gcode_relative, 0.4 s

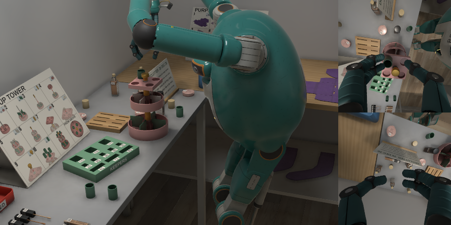R 342 -336 307, -1 0 -100, 5 100 0, 30, tips 0 -24 130, 12 23 131, -12 23 131. L 369 -42 301, -4 -4 -100, -96 28 3, 42, tips 0 30 145, 12 -29 147, -12 -29 146. Base. Camera 293 1791 914, 0 -91 -42, -100 2 -4

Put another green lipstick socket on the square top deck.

T1 G91 G1 X0.0 Y0.0 Z0.0 A0.0 B0.0 C0.0 S29.3
T2 G91 G1 X-71.1 Y-33.5 Z-47.8 A-3.2 B-3.3 C-18.7 S42.8
